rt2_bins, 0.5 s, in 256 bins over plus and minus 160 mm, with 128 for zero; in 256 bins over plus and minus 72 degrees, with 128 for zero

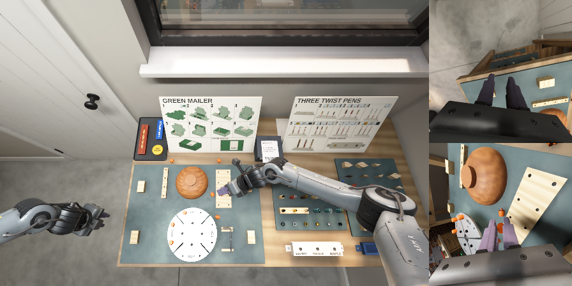R 335 -33 935, -14 62 -77, 47 -64 -60, 16. L 220 431 991, 0 0 -100, 92 -40 0, 27. Base. Head 0 69. Camera 216 0 1813, 36 0 -93, 0 -100 0

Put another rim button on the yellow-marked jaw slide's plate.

0 76 179 151 164 51 158 255 128 128 128 128 128 128 183 128 128 128 128 128
